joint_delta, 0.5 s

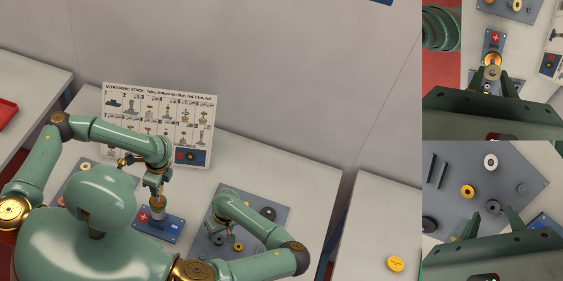R joints 73 50 -94 109 94 -89 43, 416 -228 60, 0 0 -100, -73 69 0, 56. L joints 96 13 -90 103 125 -110 33, 406 -4 240, 0 0 -100, 100 -3 0, 36. Torso joints 337. Base. Camera -391 -360 1641, 59 15 -79, 33 -94 7

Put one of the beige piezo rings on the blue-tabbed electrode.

R501501500501501499501500 L444500493497437511491496 B500500500
